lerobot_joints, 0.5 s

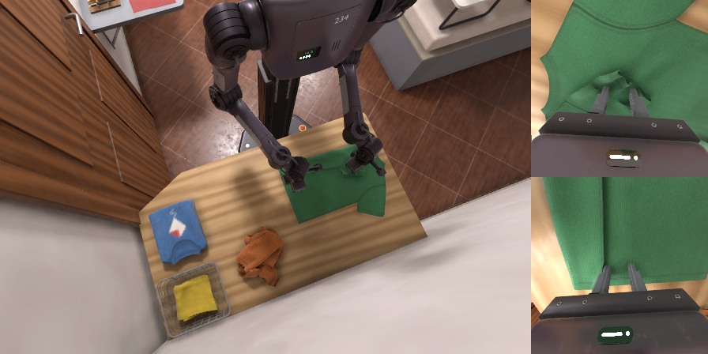R joints -10 8 -22 93 -21 -80 -47, 348 -103 14, 0 0 -100, 100 1 0, 32. L joints -13 -6 -12 93 38 -72 -14, 380 168 17, 9 2 -100, 23 -97 0, 36. Torso joints 880. Base. Camera 579 -315 1159, -24 10 -96, 33 94 1
{"right_j1.pos": -10.0, "right_j2.pos": 8.1, "right_j3.pos": -22.0, "right_j4.pos": 92.9, "right_j5.pos": -21.2, "right_j6.pos": -79.6, "right_j7.pos": -46.8, "right_grip.pos": 29, "left_j1.pos": -13.0, "left_j2.pos": -6.2, "left_j3.pos": -11.6, "left_j4.pos": 92.5, "left_j5.pos": 37.9, "left_j6.pos": -72.5, "left_j7.pos": -14.1, "left_grip.pos": 33, "t1.pos": 879.6, "forward.pos": 0.0, "left.pos": 0.0, "turn_left.pos": 0.0}

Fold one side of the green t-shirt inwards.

{"right_j1.pos": -10.5, "right_j2.pos": 6.4, "right_j3.pos": -19.9, "right_j4.pos": 97.4, "right_j5.pos": -23.0, "right_j6.pos": -84.7, "right_j7.pos": -47.6, "right_grip.pos": 24, "left_j1.pos": -11.6, "left_j2.pos": -2.0, "left_j3.pos": -15.2, "left_j4.pos": 96.9, "left_j5.pos": 39.3, "left_j6.pos": -79.4, "left_j7.pos": -16.0, "left_grip.pos": 26, "t1.pos": 879.5, "forward.pos": 0.0, "left.pos": 0.0, "turn_left.pos": 0.0}
